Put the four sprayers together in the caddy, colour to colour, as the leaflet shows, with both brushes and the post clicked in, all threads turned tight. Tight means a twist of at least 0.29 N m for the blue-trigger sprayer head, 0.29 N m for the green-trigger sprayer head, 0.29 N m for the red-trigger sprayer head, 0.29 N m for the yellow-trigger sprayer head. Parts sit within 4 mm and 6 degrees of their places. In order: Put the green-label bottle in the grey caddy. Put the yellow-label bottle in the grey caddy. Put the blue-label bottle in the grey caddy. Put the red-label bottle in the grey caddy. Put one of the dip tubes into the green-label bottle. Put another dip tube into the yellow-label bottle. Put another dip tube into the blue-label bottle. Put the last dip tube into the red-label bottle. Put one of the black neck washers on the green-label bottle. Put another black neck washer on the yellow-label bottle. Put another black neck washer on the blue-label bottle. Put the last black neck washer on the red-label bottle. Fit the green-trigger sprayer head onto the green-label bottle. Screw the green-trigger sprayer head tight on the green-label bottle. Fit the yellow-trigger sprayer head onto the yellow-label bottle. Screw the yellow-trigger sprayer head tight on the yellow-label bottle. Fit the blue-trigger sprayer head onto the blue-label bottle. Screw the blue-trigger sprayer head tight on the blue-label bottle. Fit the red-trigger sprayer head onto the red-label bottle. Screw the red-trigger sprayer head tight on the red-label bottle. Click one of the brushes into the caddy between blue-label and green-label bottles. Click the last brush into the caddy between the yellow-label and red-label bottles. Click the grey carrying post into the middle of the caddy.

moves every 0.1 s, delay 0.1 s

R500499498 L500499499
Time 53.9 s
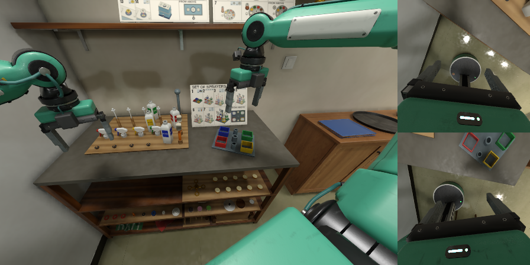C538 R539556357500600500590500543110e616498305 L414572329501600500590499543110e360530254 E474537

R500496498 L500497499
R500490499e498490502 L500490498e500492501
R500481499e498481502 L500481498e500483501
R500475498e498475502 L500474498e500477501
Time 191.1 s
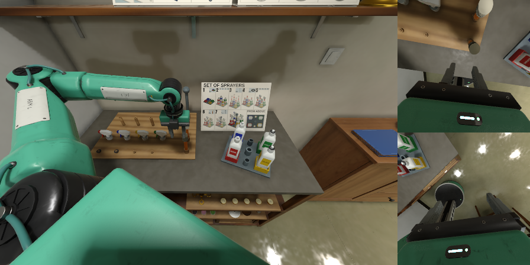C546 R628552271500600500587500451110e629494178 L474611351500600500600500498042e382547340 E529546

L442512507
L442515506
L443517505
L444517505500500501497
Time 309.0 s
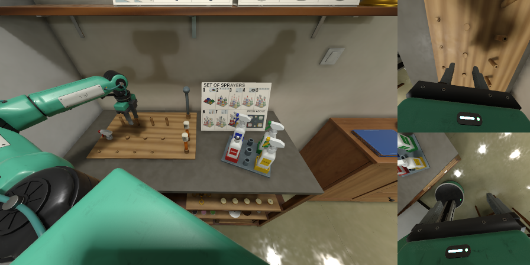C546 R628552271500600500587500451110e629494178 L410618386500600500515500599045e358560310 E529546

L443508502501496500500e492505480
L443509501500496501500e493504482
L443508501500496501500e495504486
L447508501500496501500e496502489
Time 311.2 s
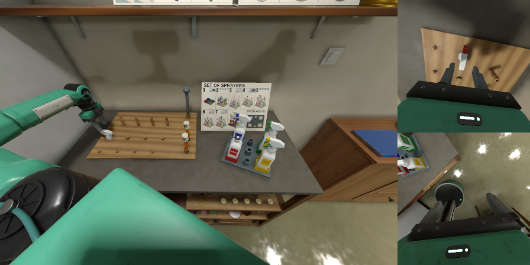C546 R628552271500600500587500451110e630494178 L362634388500600500502500600045e353564297 E529546

L501527499
L501515499
hold
hold
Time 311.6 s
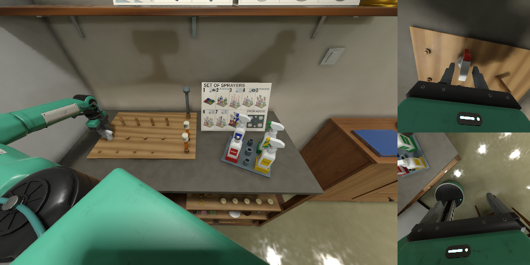C546 R628552271500600500587500451110e630494178 L363646388500600500502500600045e354563300 E529546

L500498498500500500460
L500499499500500500460
L500499499500500500464
hold
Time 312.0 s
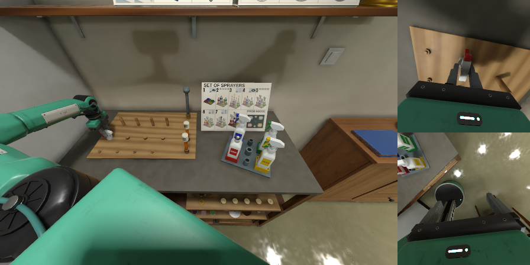C546 R628552271500600500587500451110e630494178 L363646388500600500502500600017e354563300 E529546

hold
hold
L500494499
L503488498500501500500e499504496
L517480496500508500500
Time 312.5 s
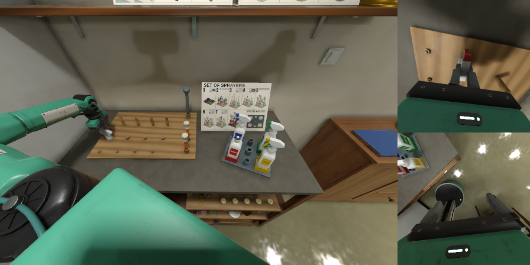C546 R628552271500600500587500451110e630494178 L363644388500600500502500600016e354563300 E529546

L533474493500515500500
L546473490500521500500
L551477489500523500500
L552480489500524500500e502501505
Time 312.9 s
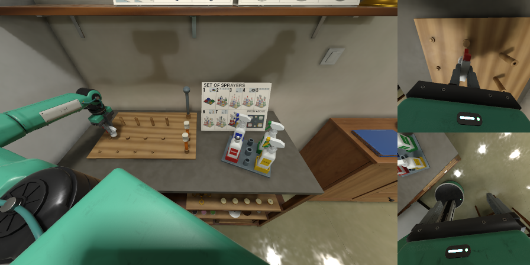C546 R628552271500600500587500451110e630494178 L377635385499600500524500597016e353563297 E529546

L553481489500524500500e503502508
L553481489500524499500
L553480489499524499500
L553480488499524500500
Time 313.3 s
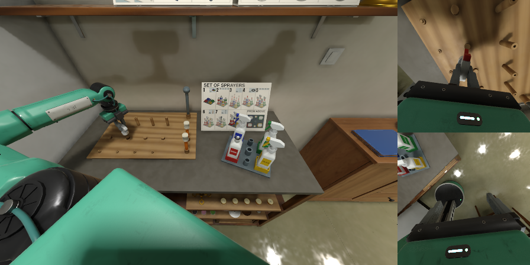C546 R628552271500600500587500451110e630494178 L399627381500600500556500583016e354563299 E529546

L553480489500524500500
L553480489500524500500
L552480489500524499500
L553480489500524499500
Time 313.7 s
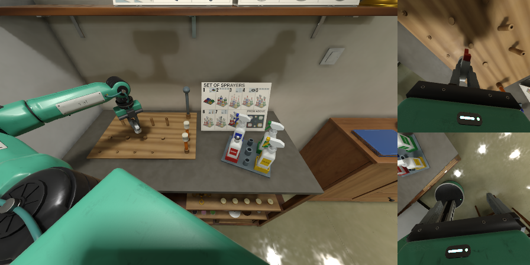C546 R628552271500600500587500451110e629494178 L421619377499600500581500558016e357561308 E529546

L553481489500524500500
L554480489500525500500
L553480489499525500500
L553480489499524500500e527485535
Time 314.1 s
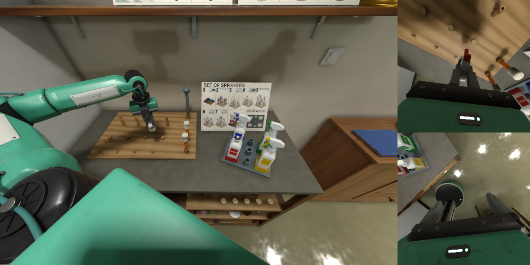C546 R628552271500600500587500451110e629494178 L443611373500600501596500527016e364557320 E529546

L553481489500524500500e530483536
L553482489500524499500e534481535
L554484488500525499500
L554487489500525500500
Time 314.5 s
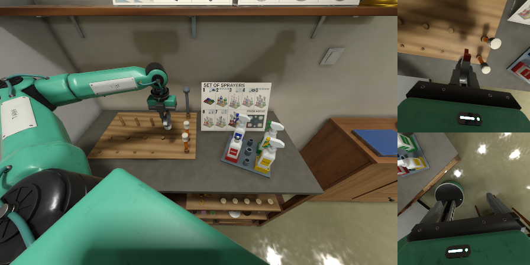C546 R628552271500600500587500451110e629494178 L465604368500600500600500492016e376551334 E529546

L555490488500525500500
L555492489500525500500
L556493488500526499500
L556493488500526499500e552487526
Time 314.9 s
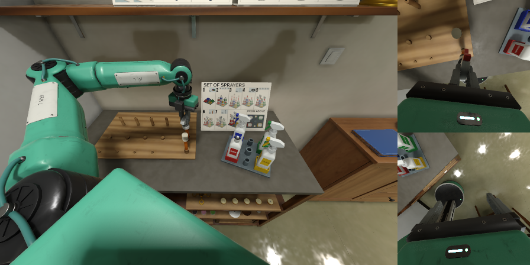C546 R628552271500600500587500451110e629494178 L488600364499600500590501456016e394545348 E529546

L555494488500525499500e553486522
L555493489500525500500
L555494488500525500500
L553494489500524499500
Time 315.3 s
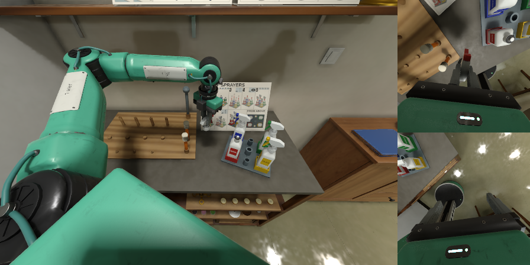C546 R628552271500600500587500451110e629494178 L511598359499600500568500427016e416539357 E529546

L550494489500523499500
L544494490500521499500e546494506
L538495491500519500500e540496504
L534496493500516500500e537498502
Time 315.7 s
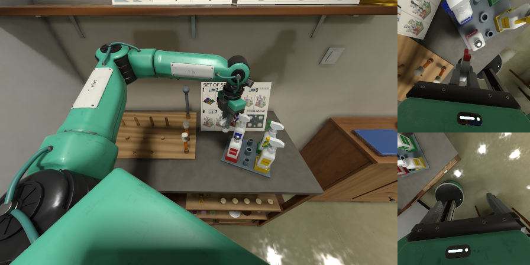C546 R627552271500600500587500451110e628494178 L531596355500600500541500409016e437538362 E529546

L530499494500514499500
L526502495500512499500
L520507495500510499500
L511512497500506500500
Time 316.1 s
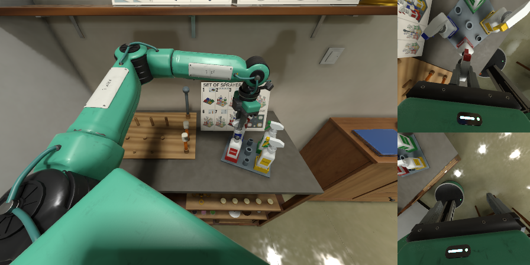C546 R627552271500600500587500451110e628494178 L544596353500600499523499403016e450538362 E529546

L503514498
L499509500
L498503500
L498500500
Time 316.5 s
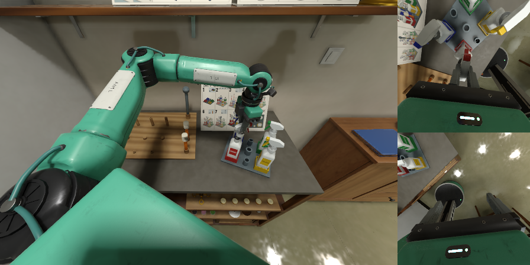C546 R627552271500600500587500451110e629494178 L546601353500600499519500402016e454540362 E529546

hold
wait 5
L497500499
L496500500
hold
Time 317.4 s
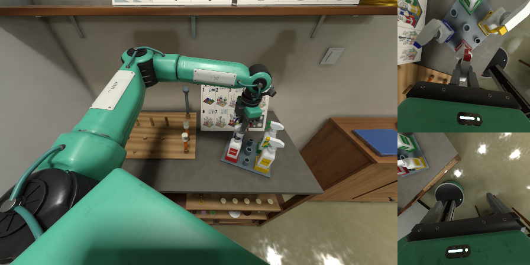C546 R627552271500600500587500451110e629494178 L546601353500600499519500402016e454540362 E529546

hold
L499499499
hold
L498501499501504500500
L497505500501510500500
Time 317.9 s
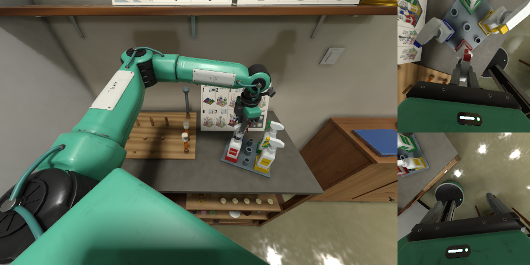C546 R627552271500600500587500451110e629494178 L545601353500600499519499402016e453541362 E529546

L497507500500513499500
L497507500499512499500
L497507500500508500500
L498508499
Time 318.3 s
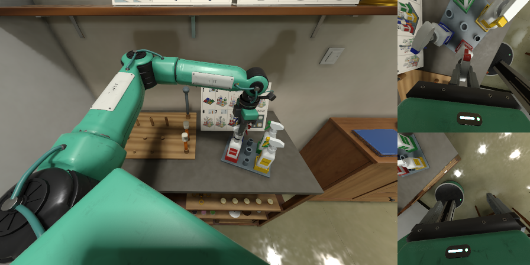C546 R627552271500600500587500451110e629494178 L545604353500600500504500400016e452543363 E529546

L499509499500501500500
L499509499
L499506500
hold
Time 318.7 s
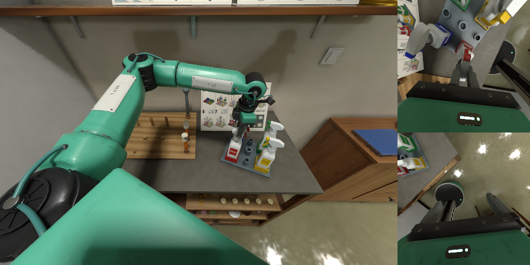C546 R627552271500600500587500451110e629494178 L544608353500600500501500400016e453545363 E529546

hold
hold
L499501500500500500511
hold
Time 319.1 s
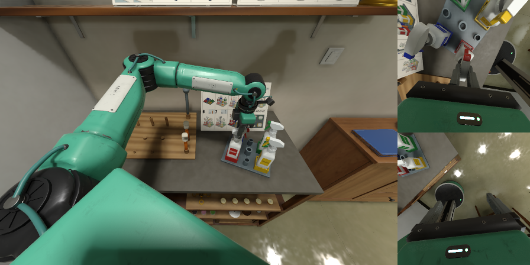C546 R627552271500600500587500451110e629494178 L545608353500600500501500400016e453545363 E529546

hold
hold
L498498499501491500540
L498498499501469500540e502493499
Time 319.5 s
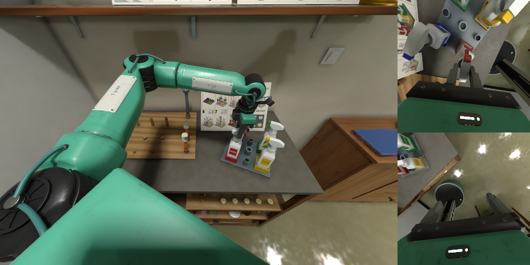C546 R627552271500600500587500451110e629494178 L544609353500600500501500400038e453545363 E529546

L499499499501449500540
L499499500500440499526
L498500500500439499500
L498499500500440500500e501494499
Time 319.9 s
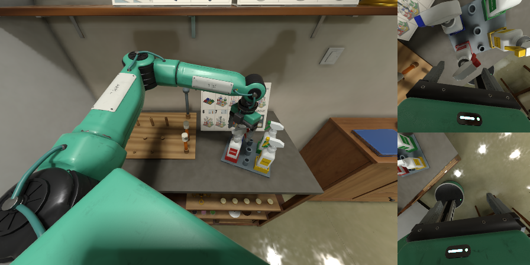C546 R627552271500600500587500451110e628494178 L544609353500600500567500426093e453543363 E529546

L499499499500440500500
L499498499501439500500
L499499499501440500500
L499499500501439499500e500494499
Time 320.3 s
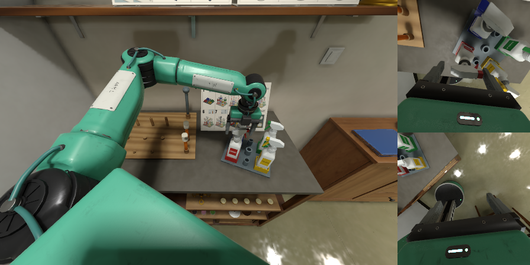C546 R627552271500600500587500451110e629494178 L544609353499600500600501503093e453541363 E529546

L498499500500439499500
L498499499500439499500
L499500499500439500500e503491498
L499499499501439500500
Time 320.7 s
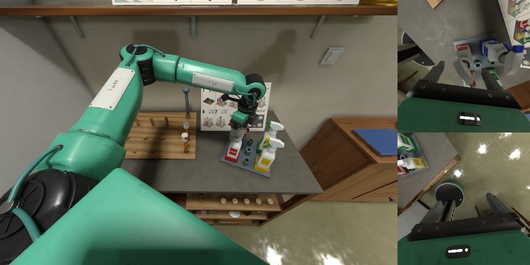C546 R627552271500600500587500451110e629494178 L544609353500600500562500579093e453538362 E529546

L499499500501439500500
L498499499501439499500
L498499500501439499500
L499499500500439500500e502492498
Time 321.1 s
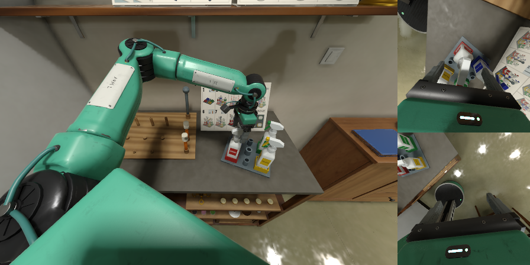C546 R627552271500600500587500451110e628494178 L544609353500600500480500598093e454535361 E529546

L499499499500439500500
L499499499501440500500
L499499499501439500500e503490497
L498499500501439499500
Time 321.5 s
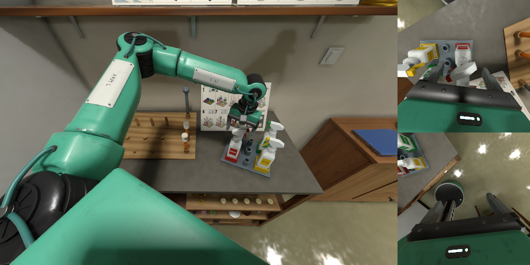C546 R627552271500600500587500451110e629494178 L544609353500600500412500547093e455531360 E529546

L498499500500439499500
L499499499500440500500e505489496
L499500499500439500500
L499499499501439500500
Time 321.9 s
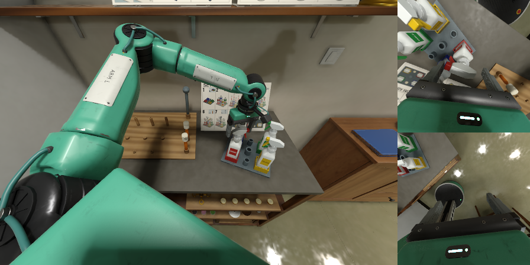C546 R627552271500600500587500451110e629494178 L545609353500600500407500463093e456526359 E529546

L498499500501448500460
L499499500500471500460
L498500500500490500460
L498499499500499500460
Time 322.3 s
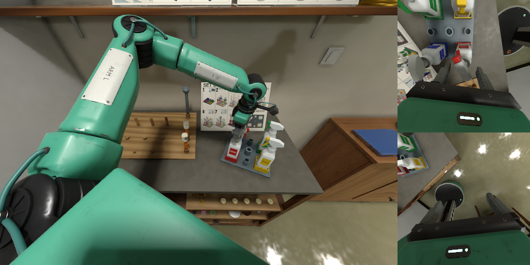C546 R627552271500600500587500451110e629494178 L545609353500600500444500417053e457522357 E529546

L498499499500500500460
L499499499500501500475
hold
hold
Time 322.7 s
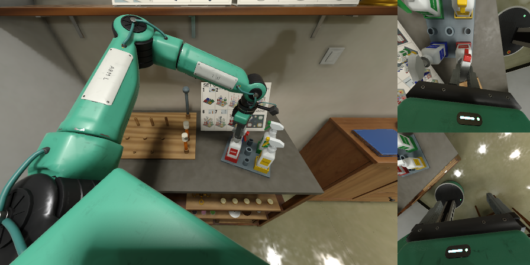C546 R627552271500600500587500451110e629494178 L544609353500600500444500417016e457522357 E529546

hold
hold
L498499500499524500500
L498499500499548500500e498510504
L498500499499559500500
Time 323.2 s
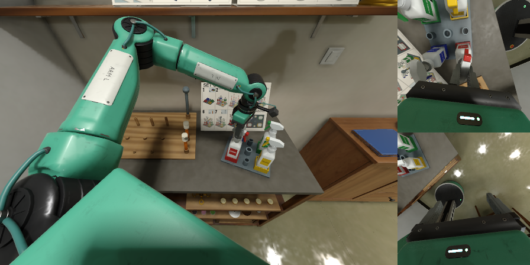C546 R627552271500600500587500451110e628494178 L544609353500600500427500432016e457523358 E529546

L498500498499560500500
L498500498499560501500
L498499499499560501500e499513504
L498500499498561501500
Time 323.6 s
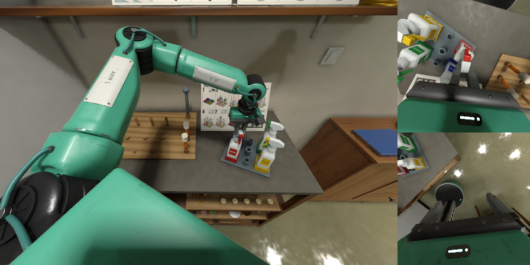C546 R627552271500600500587500451110e629494177 L545609353500600501401500511016e455528359 E529546

L498500499498559501500e500510503
L497500498499560502500
L497500498499560502500
L496500499499560502500
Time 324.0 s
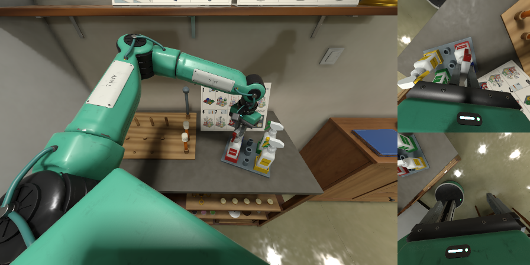C546 R627553271500600500587500451110e628494177 L545609353501600501444500583016e454532361 E529546

L496500500499560502500e502509502
L496500500500560502500e503507501
L497500500501560502500e504507501
L497500500501560502500
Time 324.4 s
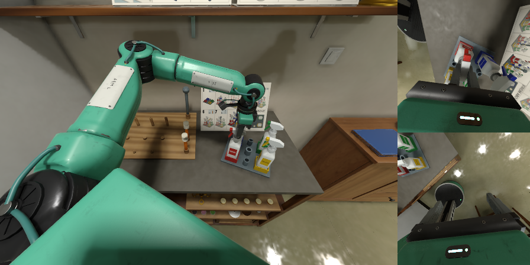C546 R627552271500600500587500451110e628494178 L545609353502600500526500596016e453536362 E529546

L497500501501560502500
L497500501501560502500e503506501
L497500501501560502500
L497500501501560501500
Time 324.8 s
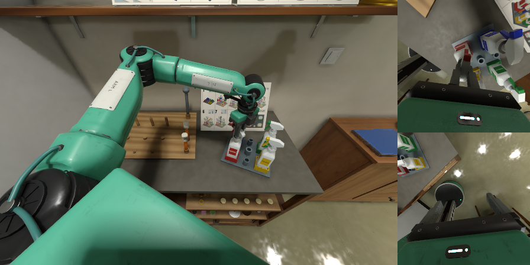C546 R627552271500600500587500451110e628494178 L545609353501600499591499542016e453539362 E529546

L497500501501560501500e502506501
L498500501501560501500
L498500501501560501500
L498500501501560501500e504503500
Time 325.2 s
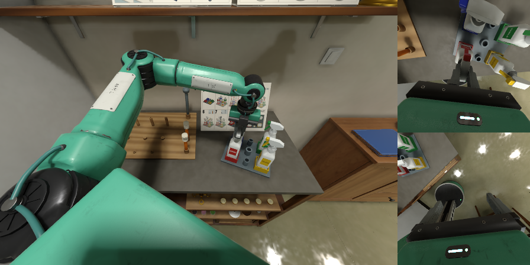C546 R627552271500600500587500451110e629494178 L545609353501600499591499458016e452542363 E529546

L498500500501560501500
L498500500501560501500
L498500500500556501511
L498500500500536501500
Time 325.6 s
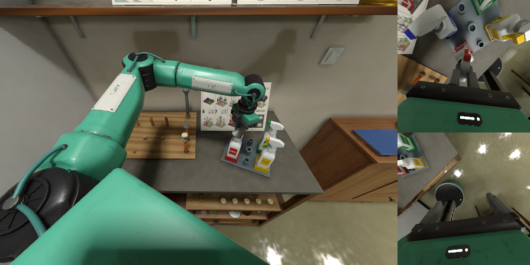C546 R627552271500600500587500451110e628494178 L544609353501600500528499404016e452544363 E529546

L498499500501514500500
L499498499
L499499499500496500540
L499499499500476500540e504495499
